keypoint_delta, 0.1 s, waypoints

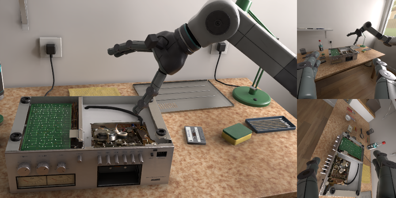R -16 325 669, -72 68 13, -41 -57 71, 126, tips 0 -75 146, 12 74 147, -12 74 147. L -168 265 163, 18 11 98, 98 3 -18, 126, tips 0 75 145, 12 -74 147, -12 -74 147. Camera 1436, 5 49 87, 100 -10 0

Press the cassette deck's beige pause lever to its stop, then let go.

R476515512518512519509509512 L500500500500500500500499500
